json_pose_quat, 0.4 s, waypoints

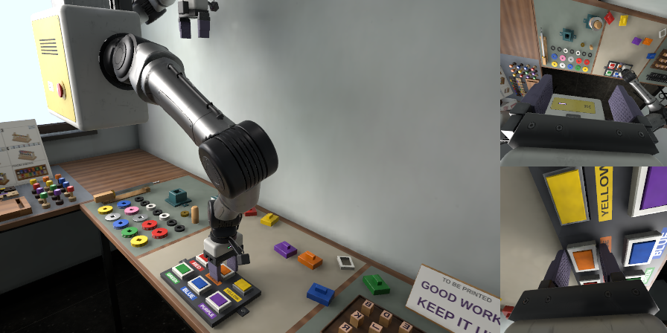R 149 -382 27, 0 0 -100, -100 0 0, 49. L 340 0 638, 0 0 -100, 0 -100 0, 94. Base. Camera -304 -949 583, 65 68 -34, 73 -69 2
{"right": {"position": [0.149, -0.382, 0.027], "rotation": [0.000, -0.707, 0.707, 0.000], "gripper": 0.049}, "left": {"position": [0.340, 0.000, 0.638], "rotation": [0.000, 1.000, 0.000, 0.000], "gripper": 0.094}, "base": [0.000, 0.000, 0.000]}

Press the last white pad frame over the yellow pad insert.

{"right": {"position": [0.149, -0.383, 0.040], "rotation": [0.000, -0.707, 0.707, -0.001]}, "left": {"position": [0.341, 0.000, 0.638]}}
